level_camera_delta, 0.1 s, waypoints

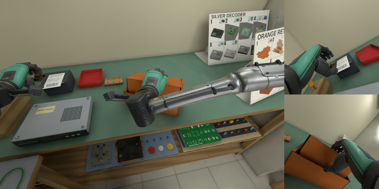R 35 319 375, 17 80 57, 23 -60 77, 60, tips 15 9 124, 21 84 125, 4 84 125, -13 82 122, -28 82 109. L -422 289 395, -15 75 65, 20 67 -72, 44, tips 15 -17 125, 21 -76 125, 4 -76 125, -13 -77 122, -28 -79 110. Base. Head 7 34. Camera 435, -1 70 72, 100 2 0

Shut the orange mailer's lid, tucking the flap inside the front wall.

R500500501499500500484t501507500i500496500m500498500r500499500l500498500 L493511508507500504501t501501500i501500500l500500500 B500500500 E496498
